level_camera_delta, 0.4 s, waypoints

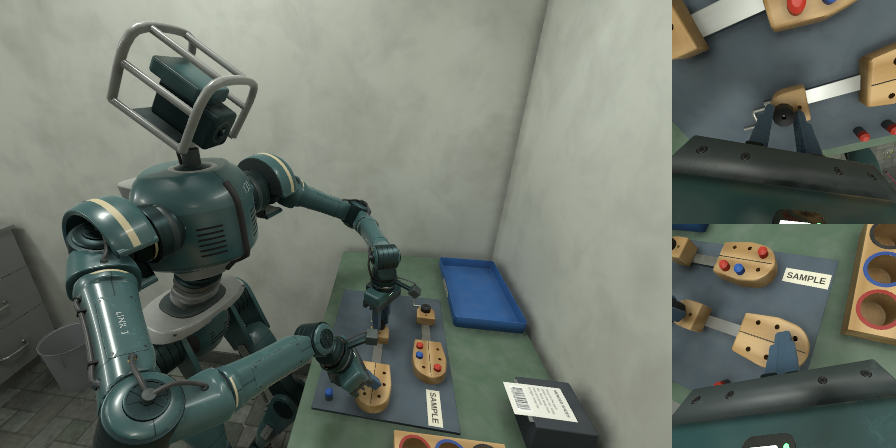R 84 613 524, 61 77 20, 30 1 -95, 0. L 124 616 725, 0 100 1, -67 0 -74, 29. Base. Camera 678, 0 40 92, 100 0 0

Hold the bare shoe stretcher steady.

R498513500 L501503500500545500472 B500500500
